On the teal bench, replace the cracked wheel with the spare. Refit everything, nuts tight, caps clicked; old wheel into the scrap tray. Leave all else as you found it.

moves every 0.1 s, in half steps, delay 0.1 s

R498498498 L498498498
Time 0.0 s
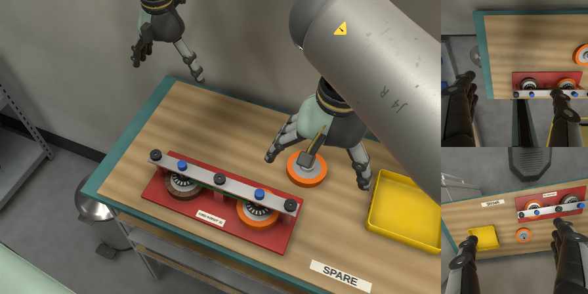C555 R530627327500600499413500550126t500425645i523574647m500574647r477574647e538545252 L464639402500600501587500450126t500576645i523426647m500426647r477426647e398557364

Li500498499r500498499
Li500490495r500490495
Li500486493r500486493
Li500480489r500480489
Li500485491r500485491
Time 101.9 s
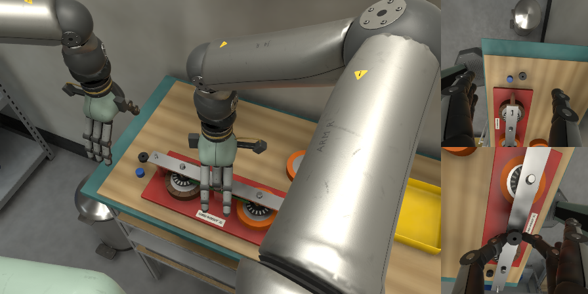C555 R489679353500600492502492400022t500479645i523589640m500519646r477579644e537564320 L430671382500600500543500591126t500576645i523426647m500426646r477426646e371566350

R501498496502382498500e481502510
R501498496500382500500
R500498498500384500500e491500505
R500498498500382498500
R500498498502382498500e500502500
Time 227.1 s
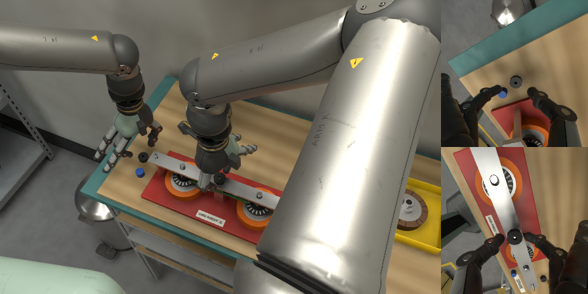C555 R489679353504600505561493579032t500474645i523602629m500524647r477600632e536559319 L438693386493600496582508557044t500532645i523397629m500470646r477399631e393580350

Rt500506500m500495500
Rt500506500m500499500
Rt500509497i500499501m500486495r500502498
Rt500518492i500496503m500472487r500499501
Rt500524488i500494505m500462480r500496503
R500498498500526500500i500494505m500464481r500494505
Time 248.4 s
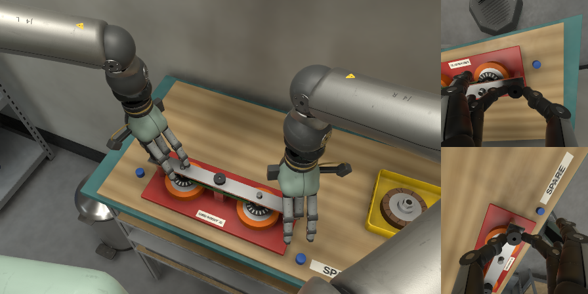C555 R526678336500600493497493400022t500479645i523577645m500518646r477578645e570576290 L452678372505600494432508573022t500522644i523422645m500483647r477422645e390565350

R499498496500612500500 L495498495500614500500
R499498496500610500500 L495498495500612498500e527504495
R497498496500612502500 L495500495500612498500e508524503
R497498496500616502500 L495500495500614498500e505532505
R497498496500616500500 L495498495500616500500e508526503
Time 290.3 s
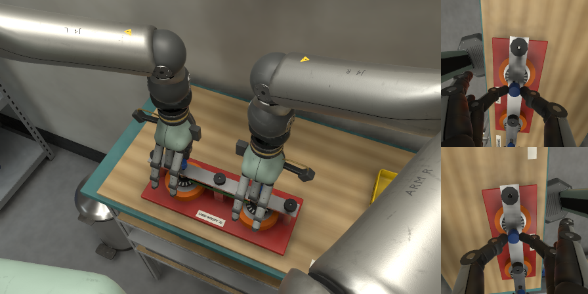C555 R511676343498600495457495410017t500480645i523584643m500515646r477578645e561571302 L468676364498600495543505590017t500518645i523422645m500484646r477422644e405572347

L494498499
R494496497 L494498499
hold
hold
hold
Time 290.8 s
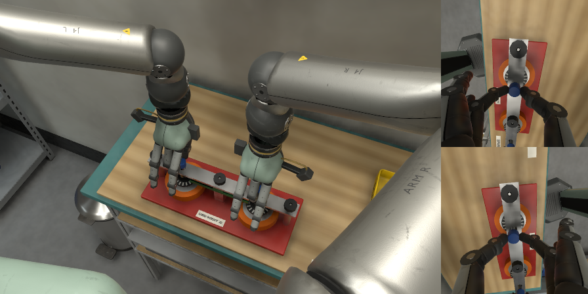C555 R510676343498600495457495410017t500480645i523584643m500515646r477578645e560571302 L467676365498600495543505590017t500518645i523422645m500484646r477422644e405572347

R498502498498500502500 L496504499
R498506498496500501500 L496506499
R498506498496500499500 L498506498
R498504498498500500500 L498504498
L498504498
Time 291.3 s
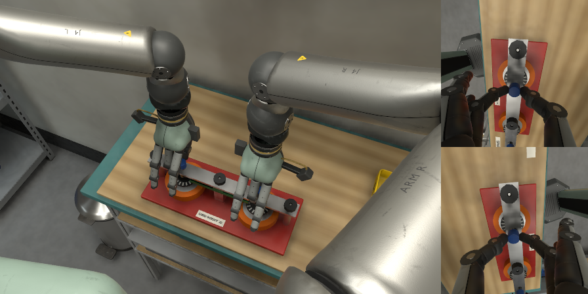C555 R510677343497600493458492410017t500480645i523584643m500515646r477578645e560571303 L467677365498600495543505590017t500518645i523422645m500484646r477422644e405572347

R498502498
hold
hold
hold
hold
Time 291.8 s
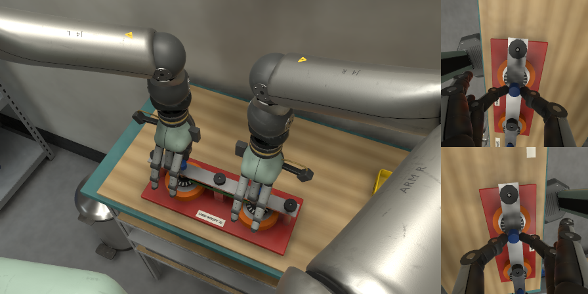C555 R510678343497600493457492410017t500480645i523584643m500515646r477578645e560572303 L467678365498600495543505590017t500518645i523422645m500484646r477422644e405573347

hold
R498498498
hold
hold
R498504498 L499504496
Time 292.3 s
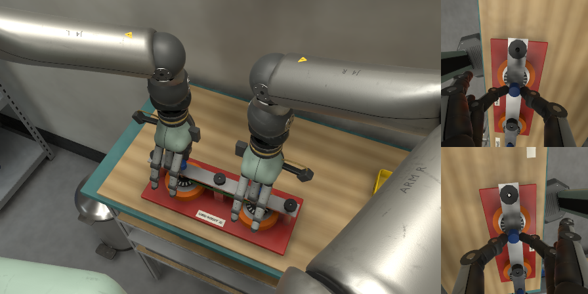C555 R510678343497600493457492410017t500480645i523584643m500515646r477578645e560572303 L467678365498600495543505590017t500518645i523422645m500484646r477422644e405573347

R498508498 L499508496
hold
R496500498 L496500498
hold
hold
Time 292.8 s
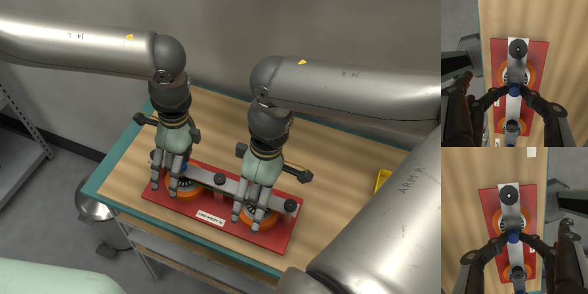C555 R510679343497600493457492410017t500480645i523584643m500515646r477578645e560572303 L467679365498600495543505590017t500518645i523422645m500484646r477422644e405574347

R498500498500498500500t500506498i500504498m500491497 L496500498500498500500t500493498m500509497r500501501
R498498498500496500500t500502499i500501499m500497499 L496498498500496500500t500498499m500503499r500501500
Rt500499500i500499500m500501500 Lt500501500m500499500r500500499
Lr500499500
R496496498t500499500 L498496498t500501500m500499500r500499500
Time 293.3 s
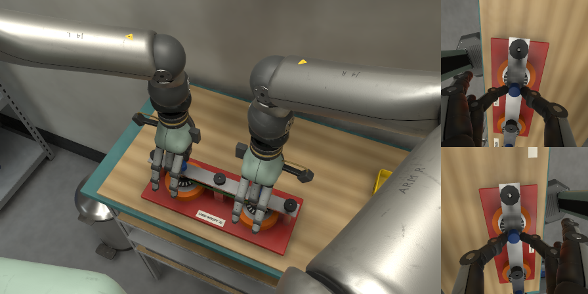C555 R510679343497600493459492409019t500479645i523584643m500516646r477578645e560572303 L467679365498600495541505591019t500519645i523422645m500482647r477423644e405574347

R496492498t500499500i500502499m500501500 L498492498t500501500
R496482499t500496500i500504498m500504500r500504498 L498480498t500503500i500498499m500497500r500499499
R500474502t500492500i500509495m500509500r500511494 L498472500t500508500i500491495m500494500r500491496
R506476513t500493500i500512492r500516491 L504476513i500486492m500493500r500487493
R513484526t500496500i500511491r500516490 L511486526i500486492r500486492
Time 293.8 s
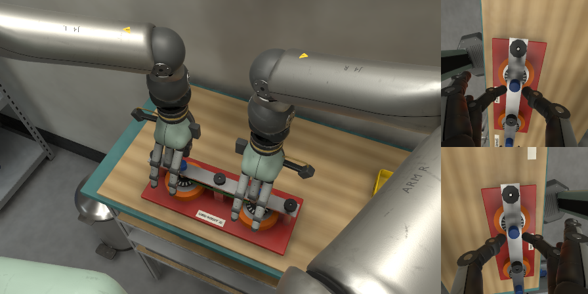C555 R510675344497600493459492409030t500474645i523591639m500522646r477585642e560571303 L467675365498600495541505591028t500524645i523418643m500478647r477416642e405572347

R512496530t500499500r500513491 L513496528i500488492r500487491
R509506521i500507494r500508493 L509506521i500490493r500489492
R505514511r500505496 L503514510i500491493r500492494
R498518502r500503497 L498518500
R496518498 L497518496r500498498
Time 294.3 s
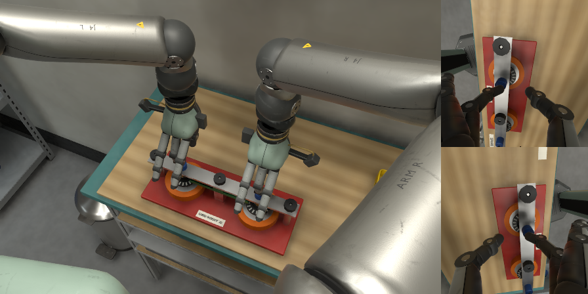C555 R513676350497600492459492409036t500472645i523598633m500525646r477601630e559571304 L470676371498600495541506591036t500528645i523400631m500475646r477399630e410573346

R496520498i500504496m500501501 L496522498i500498498
R498520500m500502502 Lm500498502
Rm500504503 L498518502m500496503r500497497
Ri500502498m500505504
Rm500505505 Lm500495504
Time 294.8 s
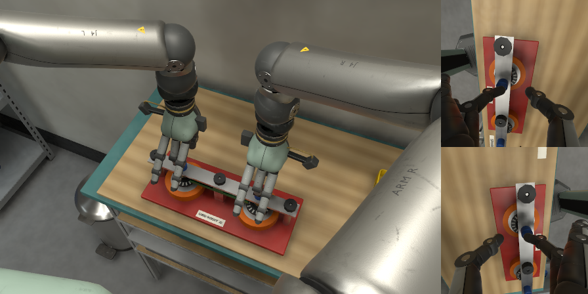C555 R513677349497600492459491409034t500472645i523598633m500524644r477602629e558572305 L470677370498600495541506591034t500528645i523398629m500476644r477400631e411574345

R500516500t500497500m500509505 Lt500503500m500492505
R498510500t500494500i500502498m500513505 L498510500t500506500m500487505
R498504498t500490500m500519505 L498504500t500509500m500482505
R496492498t500489500m500524504e498490500 L496494499t500511500m500476503
R497480494t500488500m500530502 L493480495t500512500m500471502
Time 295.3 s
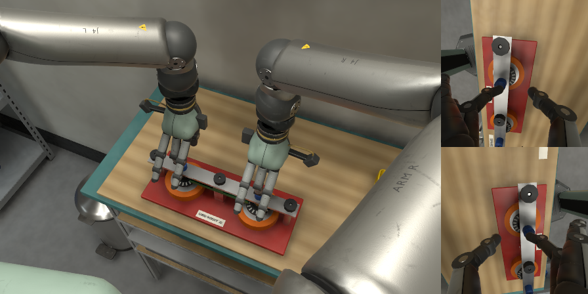C555 R514676350497600492459491409046t500466645i523596635m500529646r477602629e558572305 L470676372497600494541506591044t500534645i523397629m500472646r477399631e411574345

R498458482t500487500m500529498 L483458488t500513500m500471498
R502436470504500499500t500487500m500509498 L474438483504500499500t500513500m500490498
R506426452504500499500t500487500 L459426477t500513500
R512424439504502499500t500487500m500500499e531450447 L443426471502500498500t500513500m500500499
R517424434504500499500t500488500m500504500e532444440 L433426471502500498500t500512500m500496500e425434503
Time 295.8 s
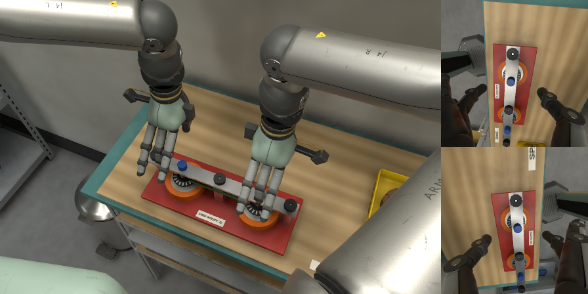C555 R515663342497600495459494409090t500448645i523595635m500556647r477602629e563565298 L464662368498600497541504591089t500551645i523397629m500444647r477399631e402565348

R515432429504500497500t500487500m500508500e533462434 L429432469502502500500t500513499m500492500e430426495
R517442428504500497500t500487500m500510500e533474432 L427442469502502500500t500513499m500490500e429442491
R517456430504500499500t500490500m500511500e524474435 L434458467502500498500t500512500m500489500
R511480447502502498500t500489500m500510500e518486456 L451480476502500498500t500512500m500489500
R504500468t500493500e508498481 L468502486
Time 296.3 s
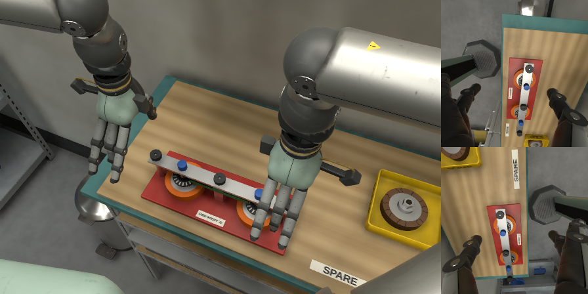C555 R520647324499600500458500409121t500431645i523595635m500569647r477602629e572554279 L446647360500600500542500591120t500569645i523397629m500431646r477399631e380550347

R502508488t500495500m500503500e502504498 L484510496
R500504498
hold
hold
hold
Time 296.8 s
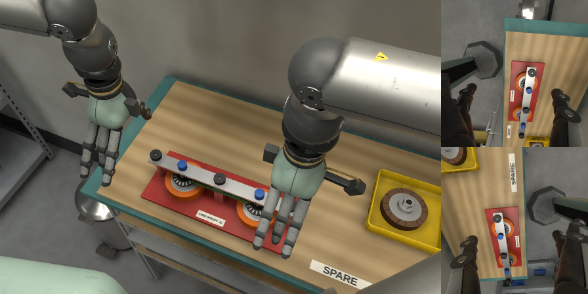C555 R521649322500600500458500409126t500424645i523595635m500574647r477602629e574555276 L444649359500600500542500591126t500576645i523397629m500426646r477399631e376550347

hold
hold
R498500498
hold
hold
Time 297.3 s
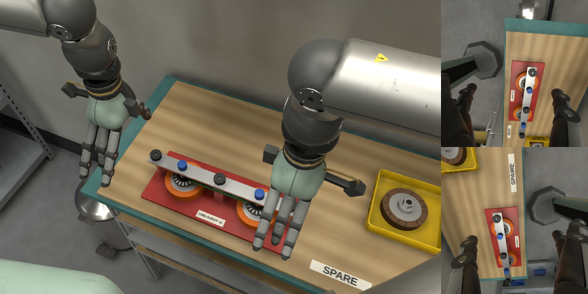C555 R521649322500600500458500409126t500424645i523595635m500574647r477602629e574555276 L444648359500600500542500591126t500576645i523397629m500426646r477399631e376550347

hold
hold
hold
hold
hold
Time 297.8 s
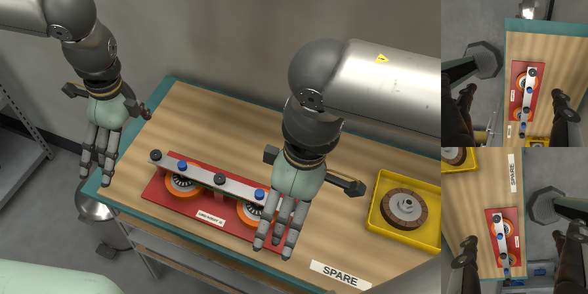C555 R521649322500600500458500409126t500424645i523595635m500574647r477602629e574555276 L444648359500600500542500591126t500576645i523397629m500426646r477399631e376550347

hold
hold
hold
hold
hold
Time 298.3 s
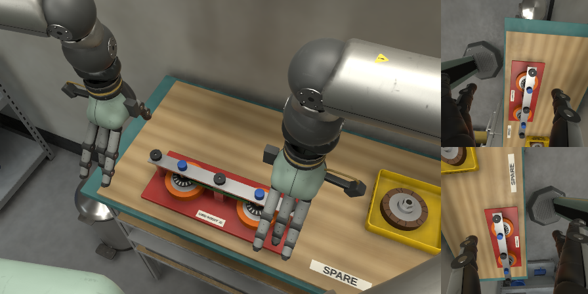C555 R521649322500600500458500409126t500424645i523595635m500574647r477602629e574555276 L444648359500600500542500591126t500576645i523397629m500426646r477399631e376550347

done
